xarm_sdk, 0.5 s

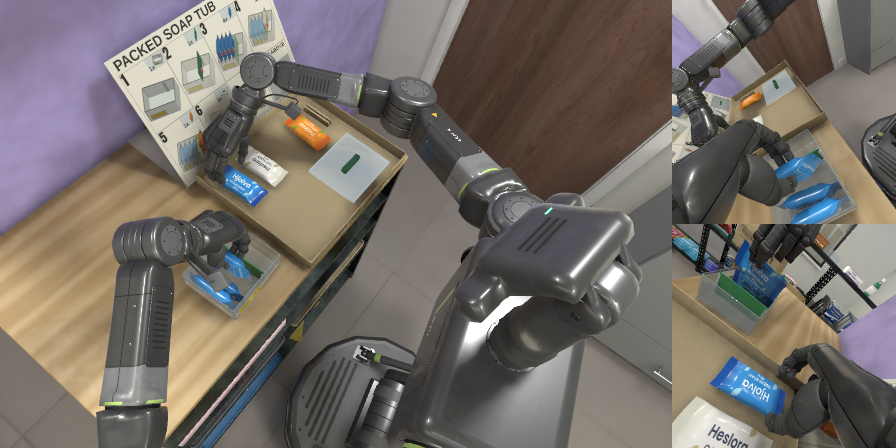R 584 -228 895, 2 11 -99, 16 98 11, 56, tips 15 12 125, 23 82 125, 6 82 125, -10 40 66, -22 39 59. L 452 -23 962, -10 1 -99, 16 99 0, 17, tips 14 -29 124, 24 -61 126, 6 -62 125, -10 -42 56, -22 -42 51. Base. Camera 232 237 1733, 9 -47 -88, -90 -42 13
right.set_servo_cartesian([583.6, -227.9, 895.2, 173.9, 0.0, 170.9])
right.set_gripper_position(493)
right.move_thumb(15.0, 11.6, 124.8)
right.move_index(23.3, 82.2, 125.3)
right.move_middle(6.4, 82.3, 125.4)
right.move_ring(-10.0, 40.1, 65.8)
right.move_little(-21.7, 39.4, 59.4)
left.set_servo_cartesian([452.0, -22.9, 962.2, -179.7, -5.8, 171.0])
left.set_gripper_position(150)
left.move_thumb(14.4, -29.3, 124.2)
left.move_index(23.7, -61.0, 125.5)
left.move_middle(6.0, -61.6, 125.2)
left.move_ring(-9.8, -42.3, 56.2)
left.move_little(-22.0, -42.0, 51.0)
base.move(0.0, 0.0, 0.0)

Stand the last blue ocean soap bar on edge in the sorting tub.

right.set_servo_cartesian([583.7, -226.7, 873.5, 173.9, 0.0, 170.9])
right.set_gripper_position(495)
right.move_thumb(15.1, 11.3, 124.8)
right.move_index(23.4, 82.6, 125.3)
right.move_middle(6.4, 82.1, 125.4)
right.move_ring(-10.0, 40.1, 66.0)
right.move_little(-21.5, 39.1, 59.5)
left.set_servo_cartesian([451.7, -25.7, 952.0, -179.5, -4.9, 172.5])
left.set_gripper_position(20)
left.move_thumb(16.8, -45.8, 119.4)
left.move_index(21.7, -51.0, 122.5)
left.move_middle(5.7, -54.9, 122.5)
left.move_ring(-10.8, -43.3, 55.2)
left.move_little(-21.7, -42.0, 50.9)
base.move(0.1, -0.1, 0.0)
